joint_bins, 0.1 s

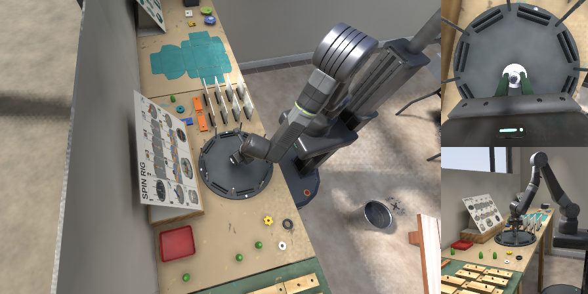R joints -24 42 110 -34 34 125, 476 49 66, 10 -30 -95, -95 -31 0, 24. Torso joints 522. Base. Camera 692 405 917, -17 -45 -88, -95 31 2

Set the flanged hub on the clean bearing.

128 128 128 128 128 128 92 128 128 128 128
